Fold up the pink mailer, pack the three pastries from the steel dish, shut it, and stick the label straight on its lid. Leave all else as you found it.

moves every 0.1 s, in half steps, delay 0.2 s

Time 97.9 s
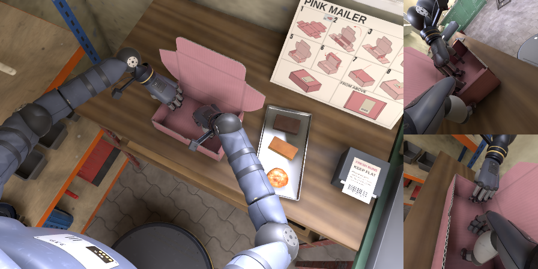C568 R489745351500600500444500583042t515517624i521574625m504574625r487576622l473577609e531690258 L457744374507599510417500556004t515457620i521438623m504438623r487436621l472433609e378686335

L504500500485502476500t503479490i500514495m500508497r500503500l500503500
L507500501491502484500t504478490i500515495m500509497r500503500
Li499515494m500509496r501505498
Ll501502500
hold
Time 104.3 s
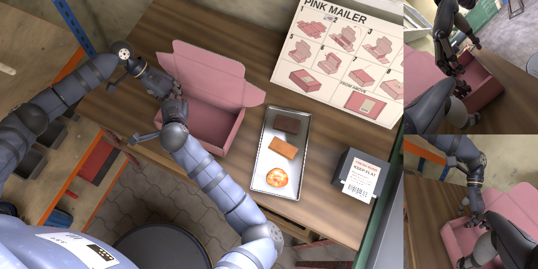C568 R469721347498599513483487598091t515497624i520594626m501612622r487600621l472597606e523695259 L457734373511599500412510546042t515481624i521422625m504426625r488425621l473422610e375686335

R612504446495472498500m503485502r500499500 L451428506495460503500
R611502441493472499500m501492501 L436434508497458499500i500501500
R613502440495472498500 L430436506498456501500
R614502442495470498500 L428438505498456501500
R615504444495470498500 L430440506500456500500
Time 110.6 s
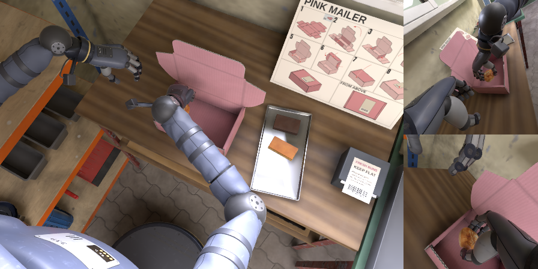C568 R467731364500600500516500599046t515516625i521577626m504577625r487572622l472573609e513688274 L432702375508600501402508484041t515481624i521425625m504424626r488425621l473422610e340673330

R503536496
R501528497
R502514499
R500504500
hold
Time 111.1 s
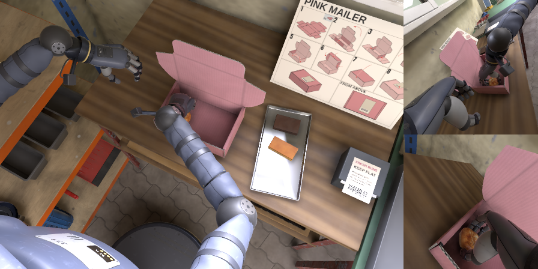C568 R467744364500600500517500599046t515516625i521577626m504577625r487572622l472573609e509692273 L433702375508600501402508484041t515481624i521425625m504424626r488425621l473422610e340673330

hold
hold
Rt500498500i500503500m500503500r500505500l501503501
Rt500493500i500508500m500507500r500512500l500511501
Rt500491500i500509500m500509500r500513500l501513500
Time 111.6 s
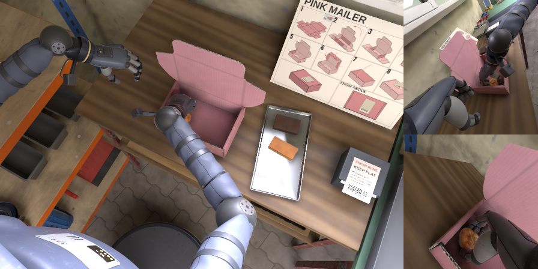C568 R467745364500600500517500599046t515516625i521577626m504577625r487572622l472573609e509692273 L433702375508600501402508484041t515481624i521425625m504424626r488425621l473422610e340673330

Rt500493499i500507499r500510500
hold
Rt500499500i500501500l499503499
hold
R500484500e507490505
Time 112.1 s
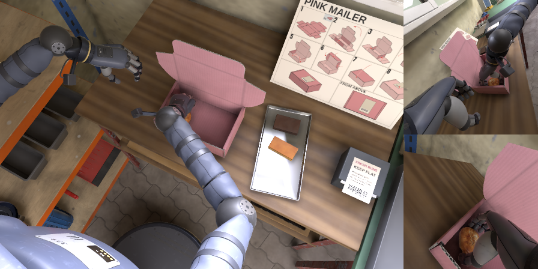C568 R467745364500600500517500599065t515507624i521587625m504587625r487586622l473587609e509692273 L433702375508600501402508484041t515481624i521425625m504424626r488425621l473422610e340673330

R500446500e516480512
R500412500l501499501e520472516
R502402499
R502418499l501500500
R500456500
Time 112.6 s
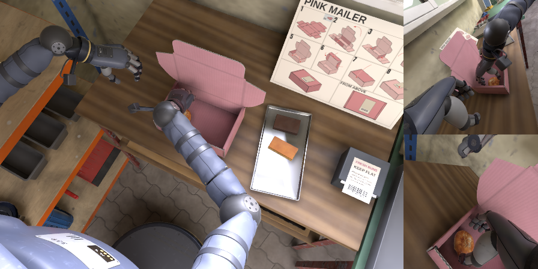C568 R467734364500600501517500599065t515507625i521587626m504587625r487587622l472589609e512689274 L433702375508600501402508484041t515481624i521425625m504424626r488425621l473422610e340673330

Rl499501500
hold
R500500500l499504499
R518498490500502500500t500501500m500499500r500499500l500500499
R561494469500510500500t500506500i500497500m500498500l500499500
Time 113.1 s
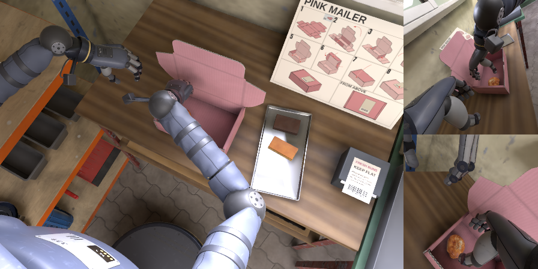C568 R468724364500600500517500599065t515507625i521587626m504587625r487587622l473588610e513685276 L433702375508600501402508484041t515481624i521425625m504424626r488425621l473422610e340673330

R601494451500516500500t500501500i500499500m500499500e574506448
R620496444500516500500t500507500i500496500m500498500e583502434
R625498441500516500500t500498500i500501500m500500499e579500427
R624500443500518500500i500501500m500500499e573496426
R622502449497518499500m500501500
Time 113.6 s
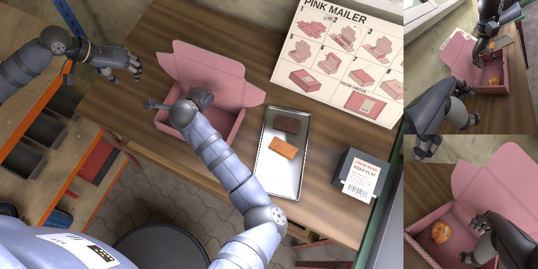C568 R486722355500600501526499596060t515510625i521585626m504585625r487586622l472588609e527687266 L433702375508600501402508484041t515481624i521425625m504424626r488425621l473422610e340673330

R625500454497516499500
R629500457500516500500
R630502458500518500500
R629502461500518500500e543472440
R625502466500516500500
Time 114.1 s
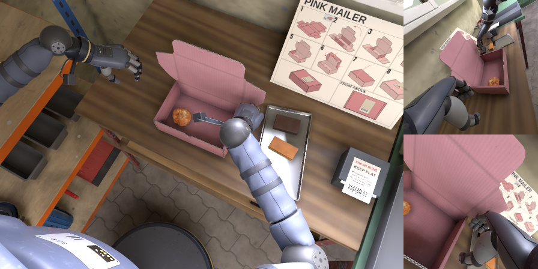C568 R520722342500600500542499591062t515508625i521586626m504586625r487586622l472588609e544684246 L433702375508600501402508484041t515481624i521425625m504424626r488425621l473422610e340673330

R604500473500514500500
R559500483
R521498493
R504500498499502498500
R500500500
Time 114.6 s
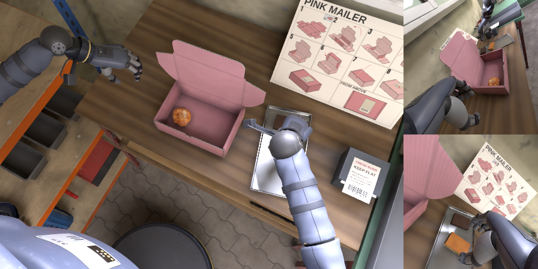C568 R548723333500600500553500585063t515508625i521586626m504586625r487586622l472588609e552679233 L433702375508600501402508484041t515481624i521425625m504424626r488425621l473422610e340673330

hold
hold
R501528502
R503558501
R503570501
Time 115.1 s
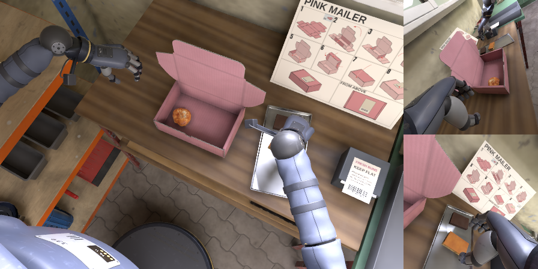C568 R549723333500600500554500584063t515508625i521586626m504586625r487586622l472588609e552679233 L433702375508600501402508484041t515481624i521425625m504424626r488425621l473422610e340673330

R503568501
R500560500
R500550500
R500536500
R500524500
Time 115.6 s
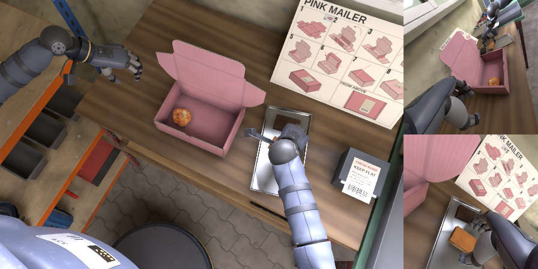C568 R550739333500600500554500584063t515508625i521586626m504586625r487586622l472588609e548685233 L433702375508600501402508484041t515481624i521425625m504424626r488425621l473422610e340673330

R500512500
hold
hold
Rt500507500i500492500m500492500r500492500l500492500
Rt500511500i500489500m500488500r500488500l500488500
Ri500489500m500488500r500488500l500489500
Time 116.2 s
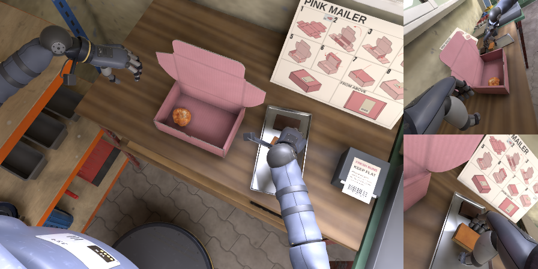C568 R550745333500600500554500584063t515508625i521586626m504586625r487586622l472588609e547687233 L433702375508600501402508484041t515481624i521425625m504424626r488425621l473422610e340673330

Rt500510500i500489500m500490500r500494500l500491500
Rt500508500i500494500m500495500r500494500l500496500
Rt500504500i500496500m500496500l500497500
Rt500501500m500499500r500496500l500497500
Rt500506498i500495499m500498499r500493500l500493500
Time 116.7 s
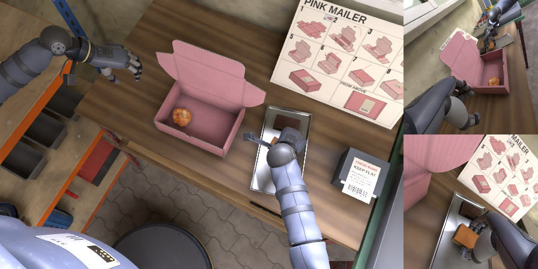C568 R550745333500600500554500584037t515519625i521572626m504571625r487573622l472573610e547687233 L433702375508600501402508484041t515481624i521425625m504424626r488425621l473422610e340673330

Rt500508498i500494499m500497499l500493500
hold
hold
Rr500498499
Rl500499500
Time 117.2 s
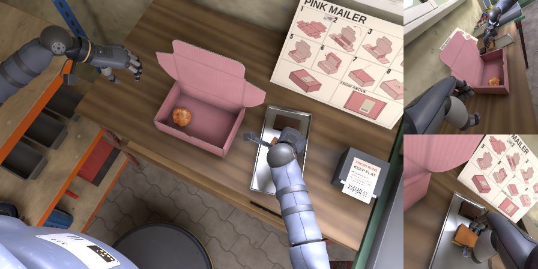C568 R550745334500600500554500584028t515524624i521567625m504568625r487565622l472566610e547687233 L433702375508600501402508484041t515481624i521425625m504424626r488425621l473422610e340673330

Rt500502500
R500492500t500501500r501498500
R500478500i500499500e511486499
R500438500500498500500t500501500m500500501l500499500
R496402500500496500500
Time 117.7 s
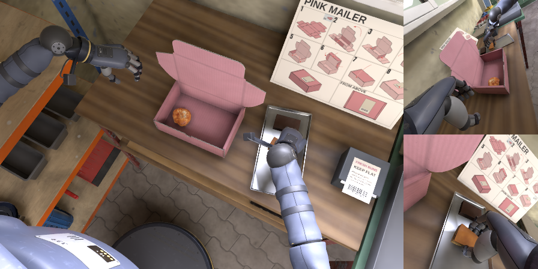C568 R550745333500600500554500584027t515524624i521566625m504567625r487563622l472564610e547687233 L433702375508600501402508484041t515481624i521425625m504424626r488425621l473422610e340673330

R477398499500488500500
R453420501500476500500m500499500r500498500
R423450506498458501500
R402478513498444501500
R389494522500436500500e494496531
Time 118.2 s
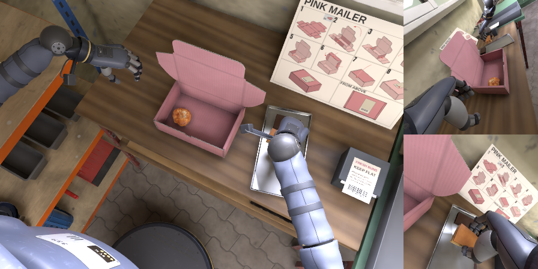C568 R545724333501600501545499589029t516523624i521566625m504567626r488562622l472563610e552679232 L433702375508600501402508484041t515481624i521425625m504424626r488425621l473422610e341673330

R387498530500434500500
R388498536501432502500
R389502538499432503500
R403516535498440501500t499502500
R420534528500452500500
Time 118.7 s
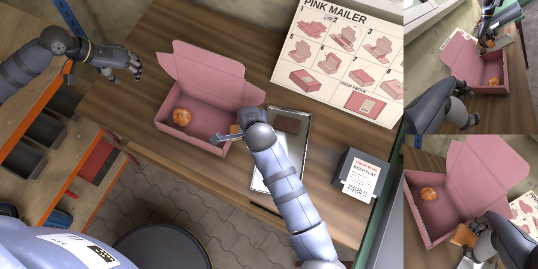C568 R516721340501600500488500599029t516523624i521566625m504567625r488562622l472563610e550678242 L433702375508600501402508484041t515481624i521425625m504424626r488425621l473422610e341673330

R448566517501468502500
R473592508501482502500i500498500l500499500
R492582502m500499500
R498552501
R502534499r500498499
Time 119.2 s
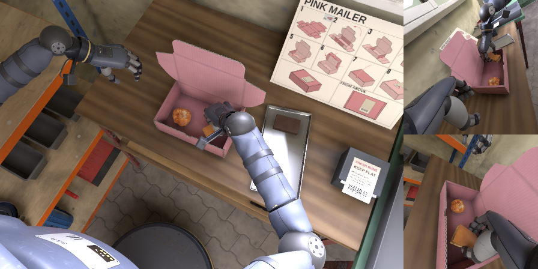C568 R497734347500600499451501587029t515522625i521566626m504567625r488562622l472563610e541683253 L433702375508600501402508484041t515481624i521425625m504424626r488425621l473422610e340673330

R499530498
R499520498t500503500
R500508500
Ri500498500m500499500
Rr500498500l500499500
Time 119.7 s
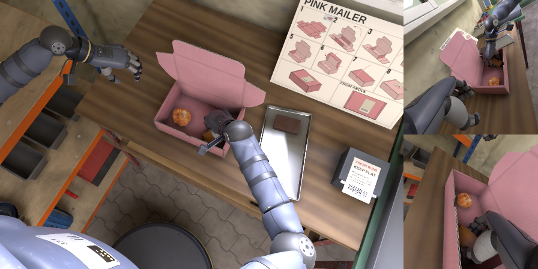C568 R497744347500600500450500587029t515522625i521566626m504566626r488561622l472562609e538687253 L433702375508600501402508484041t515481624i521425625m504424626r488425621l473422610e340673330

Rt499504499
Ri500497499m500499499
R502500499l500499500
Rt500503500i500499500r500500499l500501500
Rt500499500i500505500m500504501r500507500l500508500
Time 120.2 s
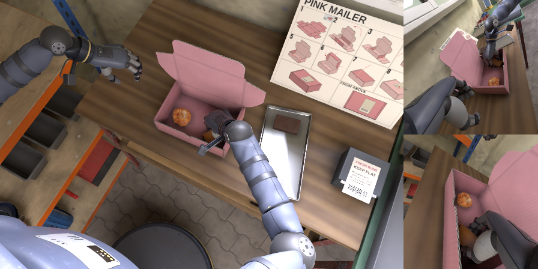C568 R497745347500600500450500587027t515523625i521565626m504565625r487560622l472561609e538687253 L433702375508600501402508484041t515481624i521425625m504424626r488425621l473422610e340673330

Rt500496500i500509500m500509501r500509500l500510500
Rt499496499i500509499m500509500r500510500l499514500
Rt499497499i500507499r500511499l500510500
Ri500503500
Rr500504500
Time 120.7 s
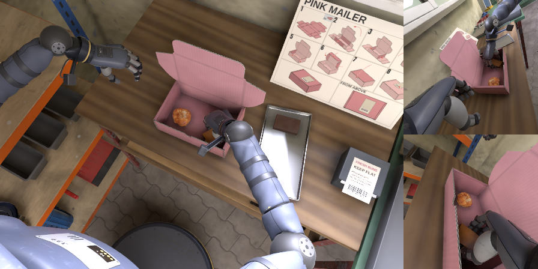C568 R497745347500600500450500587040t515519624i521574625m504574625r487571622l472574610e538687253 L433702375508600501402508484041t515481624i521425625m504424626r488425621l473422610e340673330

hold
R500474500r500499500
R500434500r500499500e521472505
R500406500e527460508
R499402498
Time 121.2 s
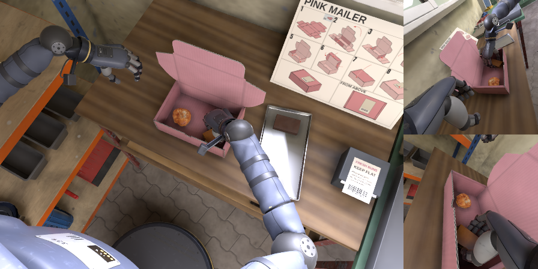C568 R497743347500600500450500587042t515518624i521576625m504575625r487576621l472577610e538687253 L433702375508600501402508484041t515481624i521425625m504424626r488425621l473422610e341673330

R499428498
R500468500
hold
hold
R507500496500502500500t500499500i500501500m500502500r500501500l500502500
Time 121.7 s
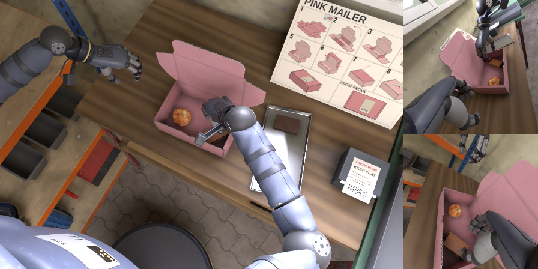C568 R497723346500600500450500587042t515518624i521576625m504575625r487576621l472577610e543679254 L433702375508600501402508484041t515481624i521425625m504424626r488425621l473422610e341673330

R547496474500516500500t500491500i500510500m500510500r500510500l500510500
R592492452500532500500t500488500i500512500m500512500r500513500l501510500
R615494439500540500500m500510500
R618498445500544500500l501503499
R615500469500546500500l500502499
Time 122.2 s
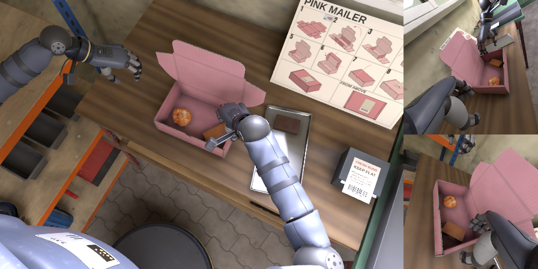C568 R510722340500600500465500594061t515509624i521586626m504585625r487586622l472588610e548678246 L433702375508600501402508484041t515481624i521425625m504424626r488425621l473422610e340673330

R609502499500546500500
R602502536500546500500
R596502564499548498500l500499500e489496547
R591500583499548498500l500499501e480494575
R580500588500544500500
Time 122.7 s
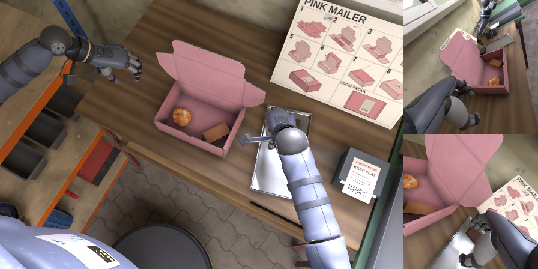C568 R540722339500600500508500600067t515506624i521587625m504588625r487589621l473590609e553676234 L433702375508600501402508484041t515481624i521425625m504424626r488425621l473422610e340673330

R549500560502528499500
R520498528501512497500l500501500
hold
hold
hold
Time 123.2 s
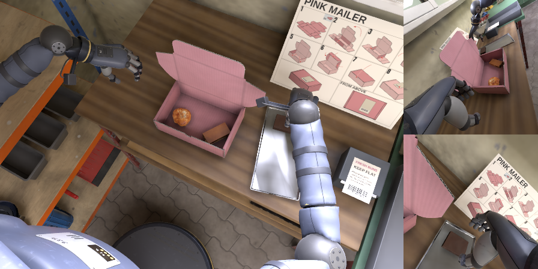C568 R555723354500600500534500594067t515506624i521588625m504588625r487589621l473589609e548675250 L433702375508600501402508483041t515481624i521425625m504424626r488425621l473422610e340673330

hold
hold
R500500500
R500516500
R500544500500498500500
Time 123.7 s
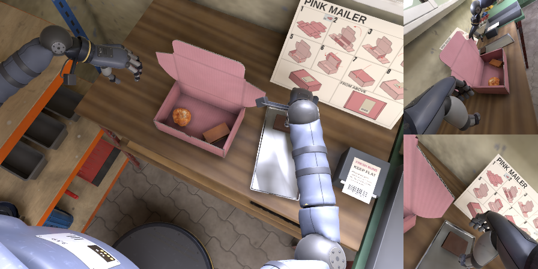C568 R555723354500600500534500594067t515506624i521588625m504588625r487589621l473590609e548675250 L433702375508600501402508484041t515481624i521425625m504424626r488425621l473422610e340673330

R500564500500496500500
R502568499500494500500
R502564499
R499554498
R498542496
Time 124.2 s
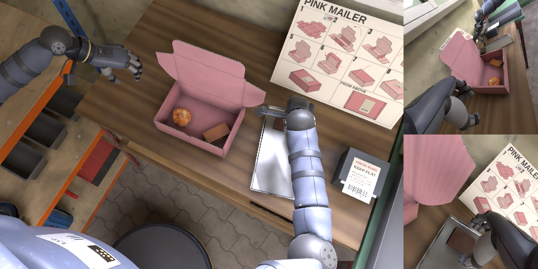C568 R555736354500600500531500595067t515506624i521588625m504588625r487589621l473590609e545679250 L433702375508600501402508484041t515481624i521425625m504424626r488425621l473422610e340673330

R498530492
R496518493
hold
R500500500
hold
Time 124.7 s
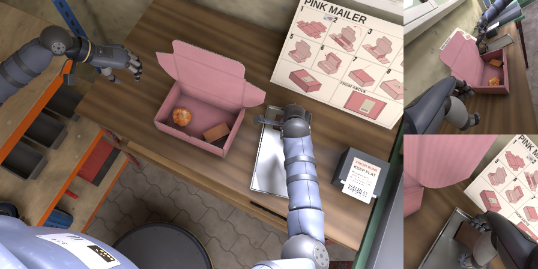C568 R555745352500600500531500595067t515506624i521588625m504588625r487589621l473590609e543683250 L433702375508600501402508484041t515481624i521425625m504424626r488425621l473422610e340673330

R500500500
Rt500510500i500492500m500492500r500491500l500493500
Rt500514500i500488500m500488500r500488500l500489500
Rt500513500i500488500m500488500r500488500l500490500
Rt500501500i500497500m500496500r500495500
Rt501503500i500498500r500495500l500496500
Rt501505500i500498500m500499500r500496500l500496500
Rm500499500r500496500
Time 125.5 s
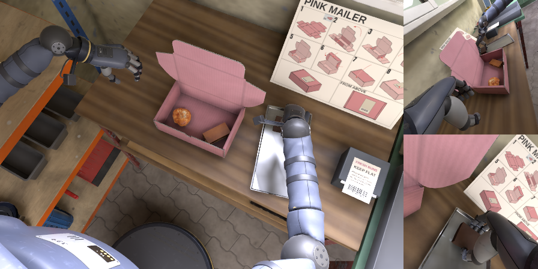C568 R555745352500600500531500595044t515518624i521576626m504577625r487576622l473578609e543683250 L433702375508600501402508484041t515481624i521425625m504424626r488425621l473422610e340673330

Rt500505500i500496500m500498500r500497500l500497500
Rt500505499i500496499m500498499r500497500l500497500
Ri500496499m500497500r500497500l500497500
Rt500505499i500496499r500497500
hold
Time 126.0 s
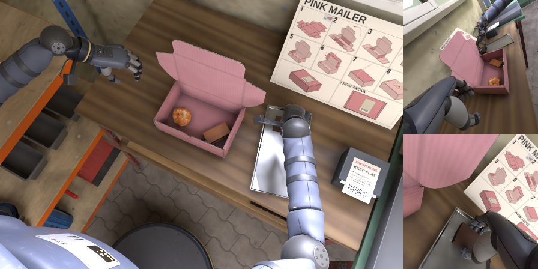C568 R555745352500600500531500595040t515521624i521575626m504576625r487572622l473574609e543683250 L433702375508600501402508484041t515481624i521425625m504424626r488425621l473422610e340673330

R500490500r500498500l500499500
R500476500m500499500r500498500
R500440500m500498500l500499500
R498406496t500504500i500497500l500499500e530462488
R484400484r500498500
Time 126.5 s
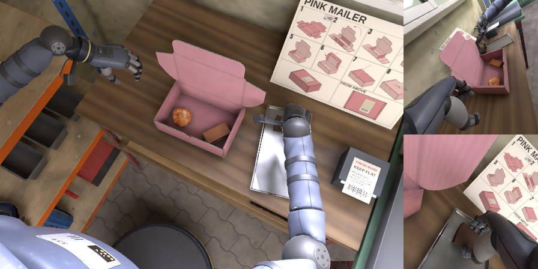C568 R555743352500600500531500595035t516523624i521572625m504574625r487570622l473571609e543682250 L433702375508600501402508484041t515481624i521425625m504424626r488425621l473422610e340673330

R468418467l500499500
R449450448m500498500r500497499l500498500
R430476435500502500500
R412494443t499502500
R403500464498502501500l500499500
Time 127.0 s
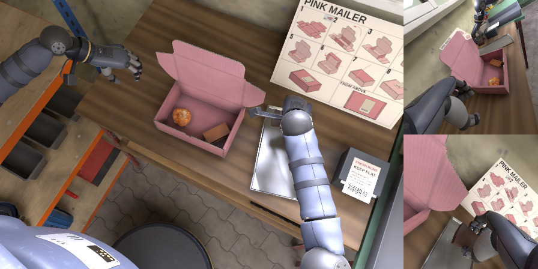C568 R548721346501600500531499595033t516523624i521571625m504572625r487568622l473569609e551676242 L433702375508600501402508484041t515481624i521425625m504424626r488425621l473422610e340673330

R394502499498502501500r501498500
R387502528498502501500
R384502543498502501500t500503499e452522574
R386500546r500498500e446516580
R386500546500502500500t500502500e437516580
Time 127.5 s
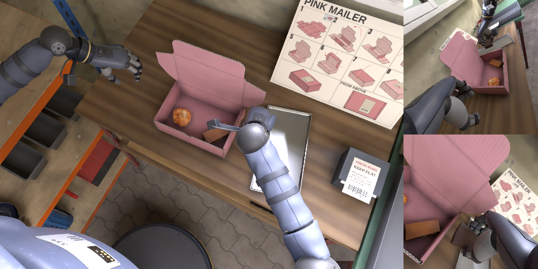C568 R521721340500600500533500594034t515522625i521571625m504571625r488567622l473568609e546682244 L433702375508600501402508484041t515481624i521425625m504424626r488425621l473422610e341673330

R388502545e429514575
R405516543500502500500e432514563
R429536541e439514547
R460566540500502500500l500499500e451518527
R490590535e460522510
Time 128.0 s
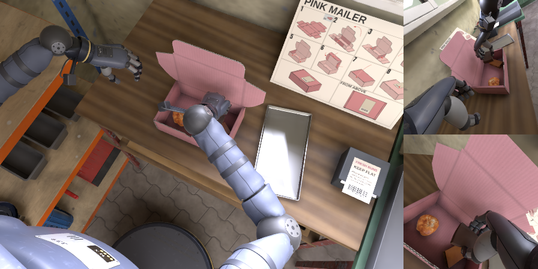C568 R492722353500600500535500594035t516521625i521571625m504571625r488566622l473568609e529686264 L433702375508600501402508484041t515481624i521425625m504424626r488425621l473422610e340673330

R503580521e475520500
R505550509e488514495
R503534501e493510492
R501532497e493510492
R499520498e495506496
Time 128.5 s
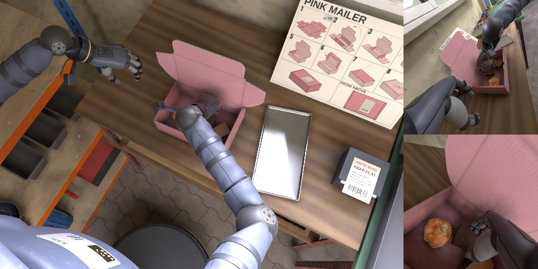C568 R487740361500600499536501593035t516521625i521571625m504571625r488566622l472567610e520691268 L433702375508600501402508484041t515481624i521425625m504424626r488425621l473422610e341673330

hold
R503500501502500499500
R502500499
hold
hold
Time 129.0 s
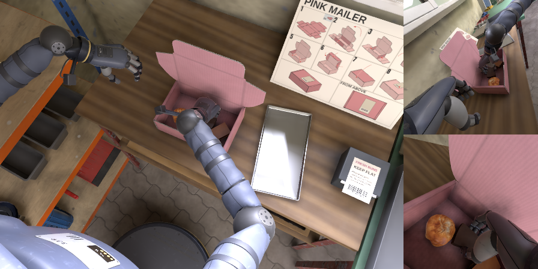C568 R487745361500600500536500593035t516521625i521571625m504571625r488566622l472567610e519692267 L433702375508600501402508484041t515481624i521425625m504424626r488425621l473422610e340673330

Ri500499500l500501500
Rt499500499i500502500m500503500r500504500l500505500
Rt499495499i500507500m500507500r500510500l500512500
Rt499493499i500509500m500509500r500513500l500513500
R500500500t500494500r500511499l500510499
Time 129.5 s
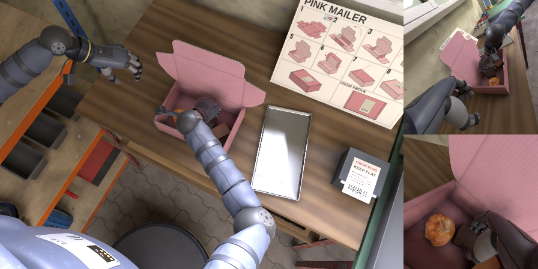C568 R487745361501600500536500593038t515520625i521572625m504573625r487569622l472570610e519692267 L433702375508600501402508484041t515481624i521425625m504424626r488425621l473422610e340673330

Rr500506499
Rt500499500r500502500l500502500
hold
R500492500r500499500
R500466500
R499442498
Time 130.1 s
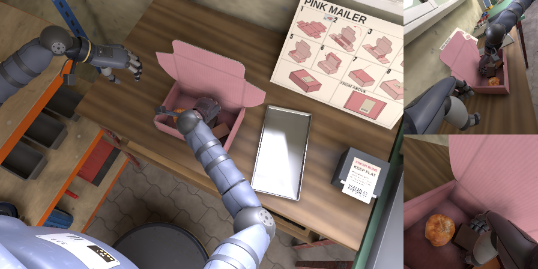C568 R487745361501600500536500593052t515513624i521580625m504580625r487582622l472583609e519692267 L433702375508600501402508484041t515481624i521425625m504424626r488425621l473422610e340673330

R497434490
R493434483
R491434484e517480507
R492444486
R498470492
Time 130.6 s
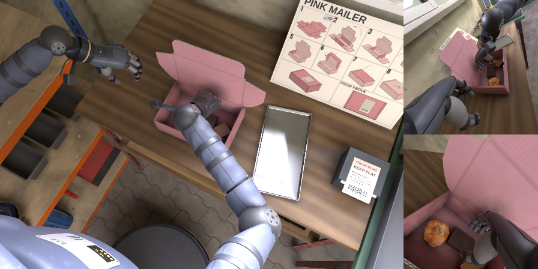C568 R486731359501600501536499593052t515513624i521580625m504581625r487581621l472583609e522689268 L433702375508600501402508484041t515481624i521425625m504424626r488425621l473422610e340673330

hold
hold
R536484471504498511500t500502500i500498500m500498500r500498500l500499500 L529462495499492503500t500499500i500502500m500503500r500501500
R573468442510496522500t500510500i500490500m500490500r500490500l500491500 L560426492498484505500t500496500i500505500m500506500r500504500l500503500
R595464428513496525500t500505500i499498500m500499500r500494500l500494500 L577408487499482507500i500505500
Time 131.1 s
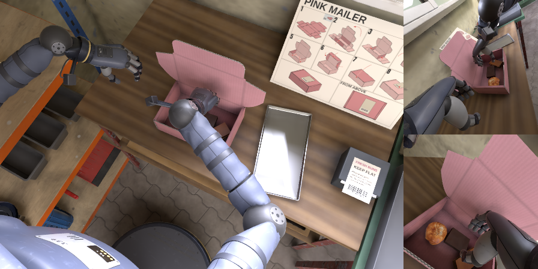C568 R486723357501600500536500593052t515513624i521580625m504581625r487581621l472583609e524687269 L433702375508600501402508484041t515481624i521425625m504424626r488425621l473422610e340673330

R597464427513496527500t501516498i499493499m500496499r500495500l500494500e586486387 L581410485499482507500t500496500i500504500r500504500l500503500
R591462432513496527500t500503500i500495500m500494500r500496500l500497500e578474384 L576416493498478508500t500498500l500504500
R587462439513496527500t500502500i500496500m500495500l500496500 L572426499497474506500t501492499i500505499m500503499
R590462448512496530500t499498501i500497501m500495500 L581438506497470506500t500499500i500501500m500501500
R597458456513498532500t501509498i500496499m500498499 L593452511497464506500t500494499i500503499m500502499
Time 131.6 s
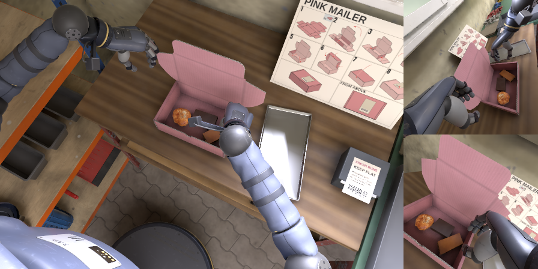C568 R507714340478597511533497594031t516526623i521572625m504574625r487572622l472574609e546685241 L451680373501600500406501467031t515477624i521431625m504430626r488430621l473426610e360667342

R603454467517500534500t500501500i500499500m500499500 L603466517497456506500t500502500i500498500m500499500
R598454478517500534500t500506499i500496499m500498500 L606478522496450505500
R560470490510500522500t499496501i500501500m500500501 L603484526496450505500t500503501
R519488497i500501500 L592488527496454505500
Rm500501500 L560492517499468503500
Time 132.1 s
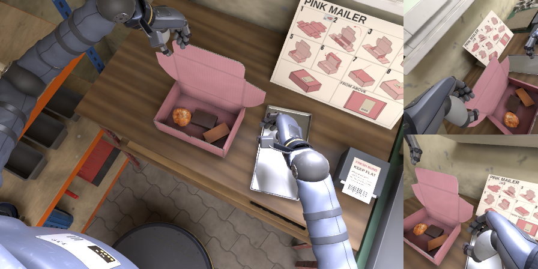C568 R532702330451584523533493594025t515528623i521568625m504569625r487570622l472572609e556674216 L476668376496600495424494435027t515474624i521432625m504432625r488430621l473428610e390657348

L524498507500486500500
L504500503
hold
hold
hold
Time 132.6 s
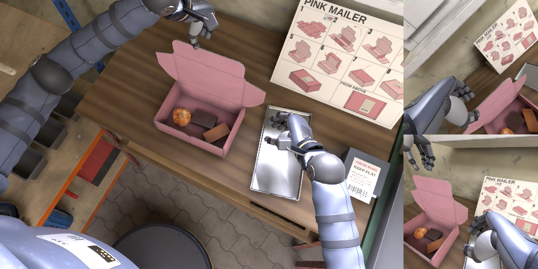C568 R535700329448582524533493594028t515525624i521568625m504569625r487570622l472572609e557674215 L490666379495600492442491419029t515475625i521432625m504431625r488430621l473428610e407650346

L500514500t500495500i500502500m500504500r500503501l500504500
L497526499t500494500i500503500m500505500r500504501l500505500
L495532498m500505500r500504500
L496530497t500495500i500503501m500505500r500506500l500506500
L499530498t500495500i500503501m500505500r500506500l500506500
